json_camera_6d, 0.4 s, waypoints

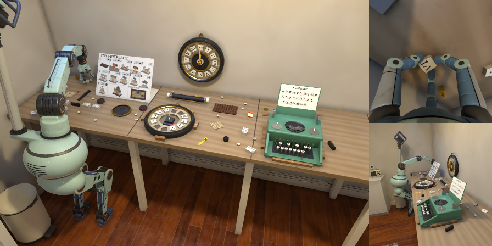R -764 -326 2217, 0 82 57, -99 5 -9, 30, tips 0 -24 147, 14 8 144, -22 16 147. Base. Camera 1858, -2 -80 -60
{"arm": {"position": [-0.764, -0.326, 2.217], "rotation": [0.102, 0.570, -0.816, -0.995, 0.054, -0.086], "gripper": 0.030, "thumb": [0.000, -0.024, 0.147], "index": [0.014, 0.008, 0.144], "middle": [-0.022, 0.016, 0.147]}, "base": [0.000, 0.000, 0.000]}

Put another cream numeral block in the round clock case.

{"arm": {"position": [-0.764, -0.332, 2.212], "rotation": [0.102, 0.570, -0.816, -0.995, 0.054, -0.086], "gripper": 0.015, "thumb": [0.000, -0.017, 0.145], "index": [0.014, 0.008, 0.144], "middle": [-0.015, 0.006, 0.144]}, "base": [0.001, 0.001, 0.000]}
